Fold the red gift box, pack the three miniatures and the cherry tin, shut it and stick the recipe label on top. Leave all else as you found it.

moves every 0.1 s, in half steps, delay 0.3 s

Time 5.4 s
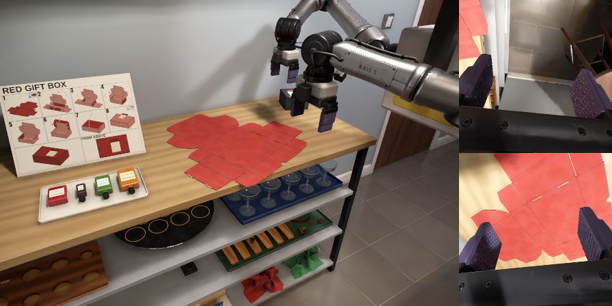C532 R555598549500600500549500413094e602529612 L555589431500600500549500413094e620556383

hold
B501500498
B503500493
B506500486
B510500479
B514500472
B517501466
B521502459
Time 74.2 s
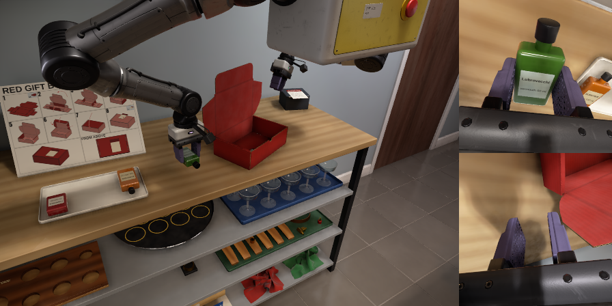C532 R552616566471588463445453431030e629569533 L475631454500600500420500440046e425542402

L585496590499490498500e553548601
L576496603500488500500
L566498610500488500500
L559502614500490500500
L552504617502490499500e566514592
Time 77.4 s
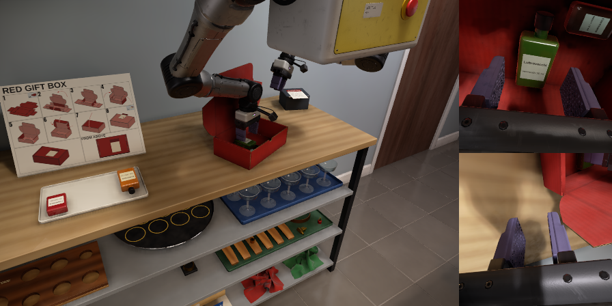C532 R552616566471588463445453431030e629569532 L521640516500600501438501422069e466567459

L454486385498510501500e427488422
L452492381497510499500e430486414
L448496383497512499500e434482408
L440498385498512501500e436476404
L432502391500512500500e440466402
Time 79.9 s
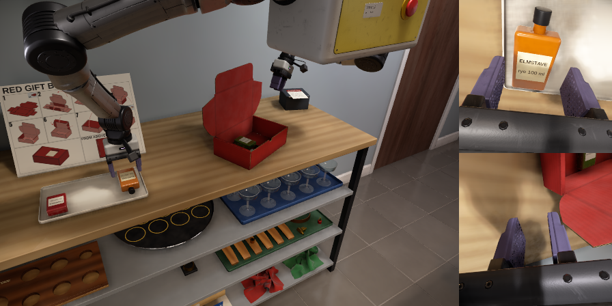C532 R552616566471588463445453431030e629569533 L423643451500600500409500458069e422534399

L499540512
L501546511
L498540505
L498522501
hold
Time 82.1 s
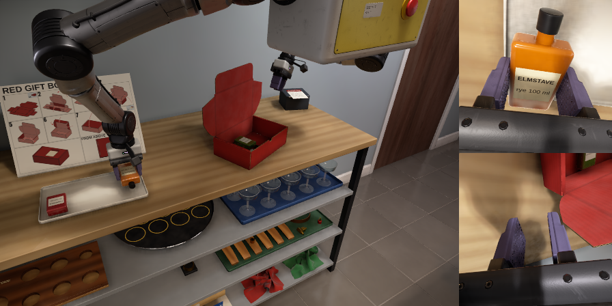C532 R552616566471588463445453431030e629569532 L425643453499600500409500458056e422534400

L619474507500490500500e503514507
L626486508499490498500e509530523
L629492509499488498500e513542532
L628492512500486500500e516548539
L626492513500488500500e522556547
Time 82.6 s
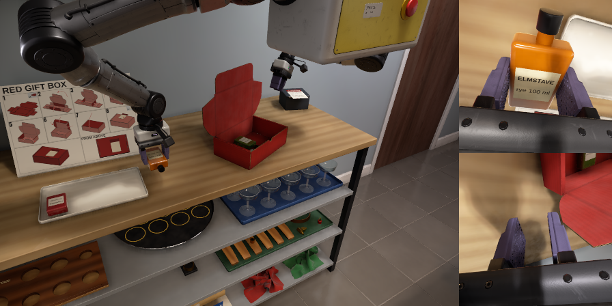C532 R552616566471588463445453431030e629569533 L453632453500600500413500451056e422534399

L623492521500488500500e528560558
L617492535500488500500e536562569
L604492559499488498500e542558584
L593492578501488497500e549552594
L584494593502488499500e557546599
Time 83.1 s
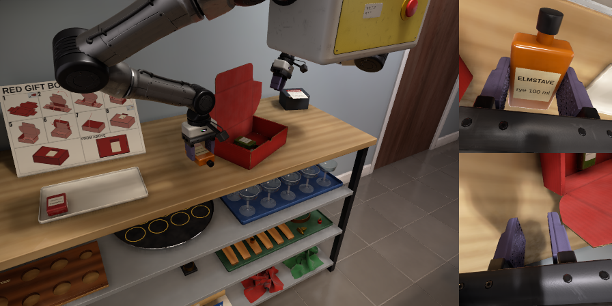C532 R552616566471588463445453431030e629569533 L484630458499600500419499442056e427546409

L577498601500490500500e561538599
L570500609500490500500e566530597
L564500611502488499500e569522593
L563502612502488499500e574516589
L561502613500490500500e578512584
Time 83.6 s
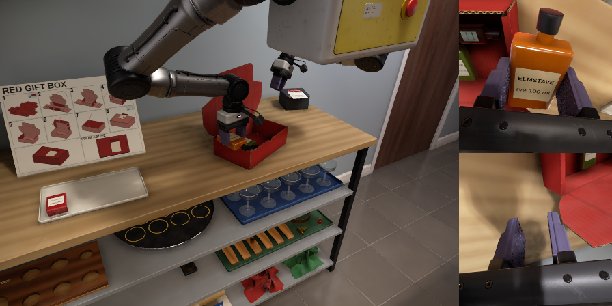C532 R552616566471588463445453431030e629569533 L510630484500600500426500432056e445562440

L561502613500490500500e585508581
L560504611502488499500e589504575
L553514601502490499500e587500565
L543526586502492499500
L524546559
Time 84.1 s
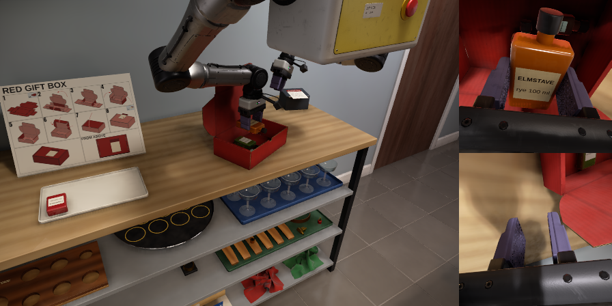C532 R552616566471588463445453431030e629569533 L527631515500600499434500424056e467565463

L507564532503498501500
L495574513
L494572505
L495554503
L496532500
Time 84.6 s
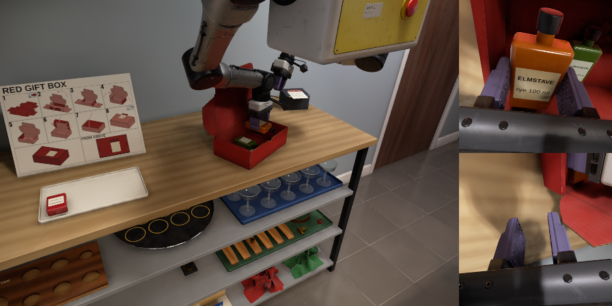C532 R552616566471588463445453431030e629569533 L533644530500600500438500422056e486568470

L496516500500500500500
L497510499
hold
hold
L500502500500500500510
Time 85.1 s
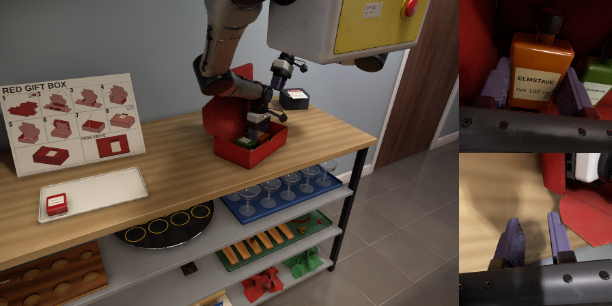C532 R552616566471588463445453431030e629569533 L532653530500600500438500422056e492570469

hold
hold
hold
L499494498
L500482500e485490505
L502450499e464482508
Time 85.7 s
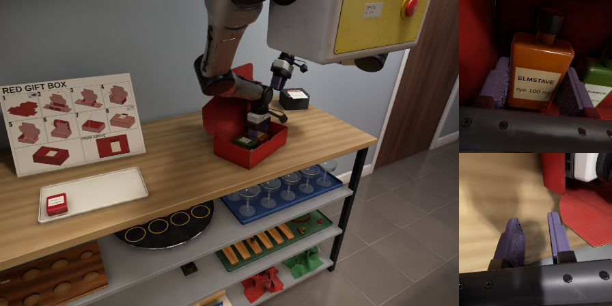C532 R552616566471588463445453431030e629569533 L532654530500600500438500422065e492570469

L504418494e449478505
L496412478e436478495
L485424460498502501500
L468450433498504501500
L455472411500506500500
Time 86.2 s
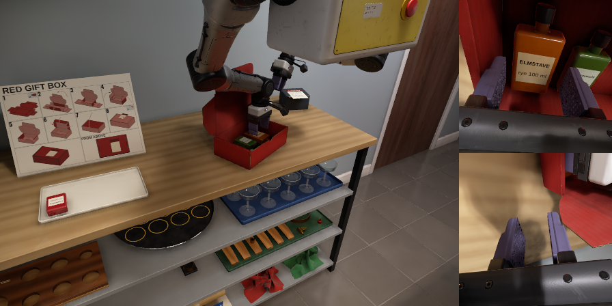C532 R552616566471588463445453431030e629569532 L533641529500600501438501422066e481566470

L445488394500506500500
L443494390497506499500e414496426
L441496391497508499500e419488424
L438496390498508501500e423486417
L437498388500506500500e428484410
